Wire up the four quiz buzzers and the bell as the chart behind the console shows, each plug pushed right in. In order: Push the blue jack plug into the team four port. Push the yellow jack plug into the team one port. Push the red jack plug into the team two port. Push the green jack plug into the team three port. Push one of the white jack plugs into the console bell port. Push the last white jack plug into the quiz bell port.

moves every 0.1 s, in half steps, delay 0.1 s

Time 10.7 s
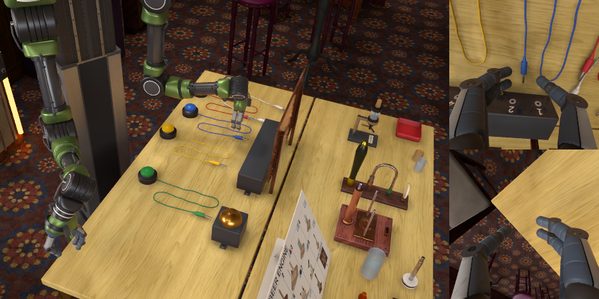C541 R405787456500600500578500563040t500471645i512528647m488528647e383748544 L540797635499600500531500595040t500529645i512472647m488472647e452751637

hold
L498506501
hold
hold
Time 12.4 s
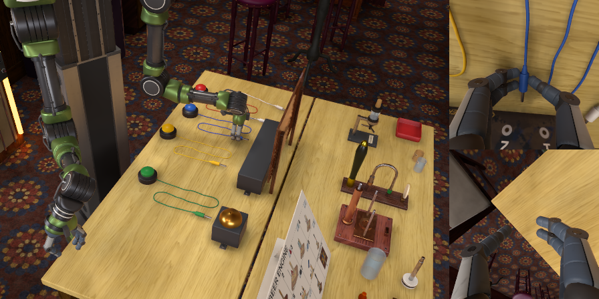C541 R405787456500600500578500563040t500471645i512528647m488528647e383748544 L541814635500600500531500595013t500514643i512485645m488485645e451751637

Lt500488495i500509497m500509497
Lt500475486i500520491m500520491
Lt500473483i500523489m500523489
Lt500474485i500524489m500523489
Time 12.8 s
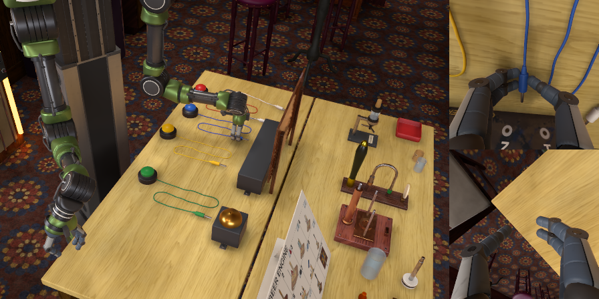C541 R405787456500600500578500563040t500471645i512528647m488528647e383748544 L541814634500600500531500595009t500512642i512485645m488486645e451751637

Lt500476486
hold
hold
L499494503
L498484501
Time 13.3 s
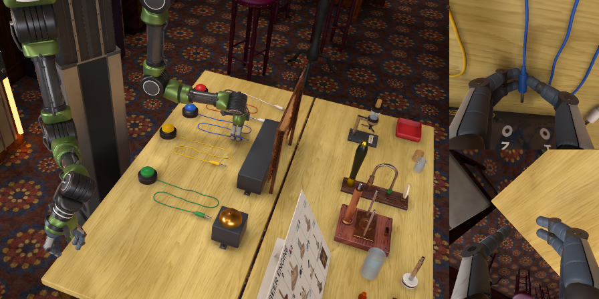C541 R405787456500600500578500563040t500471645i512528647m488528647e383748544 L541814634500600499531500595009t500511642i512486645m488486645e451751637

L495468489t500478488i500522490m500522490
L492454472500502500500t500483492i500518493m500517493
L483456442500504500500t500485494i500516494m500516494
L477466416500506500500t500484493
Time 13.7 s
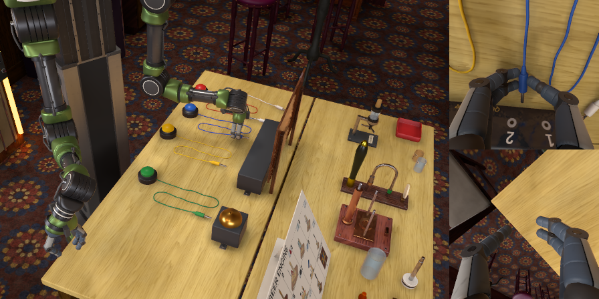C541 R405787456500600500578500563040t500471645i512528647m488528647e383748544 L540809632500600500531500595009t500512642i512486645m488486645e451751638

L470480394500510500500
L468490383500510500500t500481491i500517493m500516493
L469496381500512500500t500478488i500519491m500519491
L472498381498512501500t500475486i500522490m500521490
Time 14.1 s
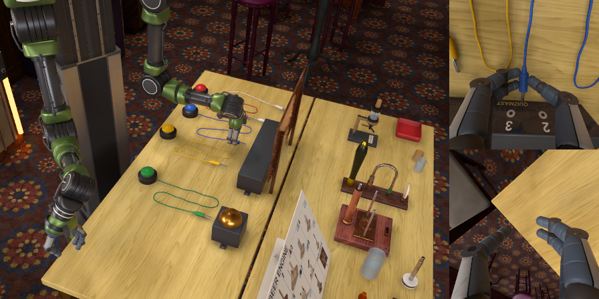C541 R405787456500600500578500563040t500471645i512528647m488528647e383748544 L535806613501600501536499593009t500513643i512486645m488487645e453751639

L479498393t500474485i500523489m500522489
L487498410498506501500i500524489m500523489
L497498438
L503500463t500476487i500522490m500521490
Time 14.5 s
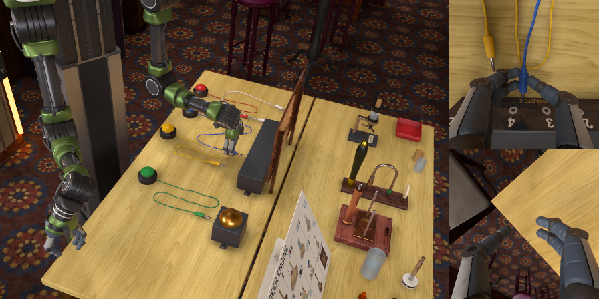C541 R405787456500600500578500563040t500471645i512528647m488528647e383748544 L533806599500600500540499592009t500512642i512486645m488487645e457751637

L507500481t500481491i500518492m500517493
Lt500483492i500516493m500516493
L502498496
L502498499
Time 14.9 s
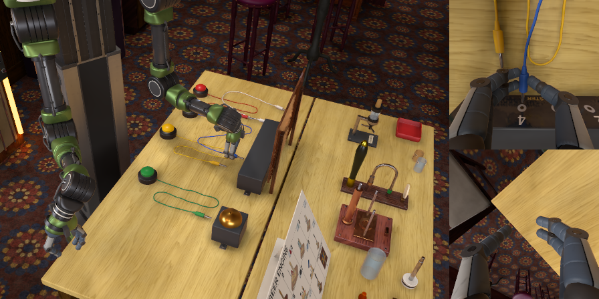C541 R405787456500600500578500563040t500471645i512528647m488528647e383748544 L534806596500600500540500591009t500513643i512486645m488487645e460751635

hold
hold
L503498498500498500500
L509498495500496500500
L513498494
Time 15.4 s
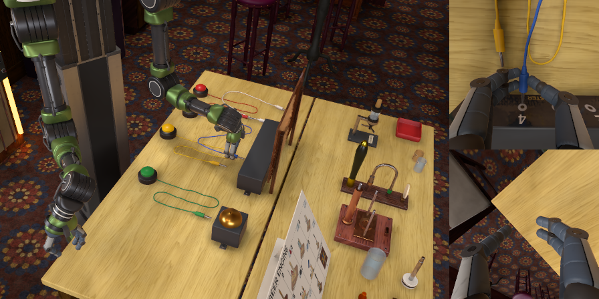C541 R405787456500600500578500563040t500471645i512528647m488528647e383748544 L534806595500600500540500592009t500513643i512486645m488487645e461751634

L516498492500496500500
L517500494
L520500495
L524498493
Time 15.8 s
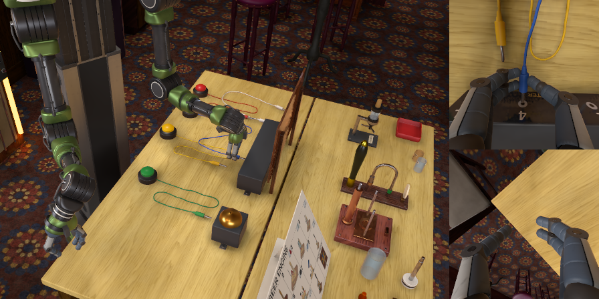C541 R405787456500600500578500563040t500471645i512528647m488528647e383748544 L536806594500600500538500592009t500513643i512486645m488487645e463751632

L528498492
L531498490
L535498488
L539498488500500500500t500479490i500519491m500518492
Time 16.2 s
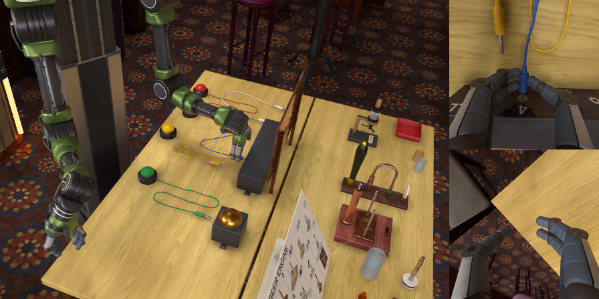C541 R405787456500600500578500563040t500471645i512528647m488528647e383748544 L540806593500600500538500592009t500513643i512486645m488487645e466750630

L541498487t500477487i500522489m500521490
L539498488t500473484i500523489m500523489
L527500490
L516498495
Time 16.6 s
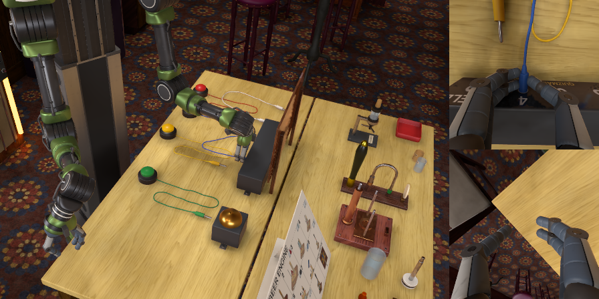C541 R405787456500600500578500563040t500471645i512528647m488528647e383748544 L544806591498600501538500592009t500512642i512486645m488487645e470750627

L508498498
L500498500
L497500502
hold
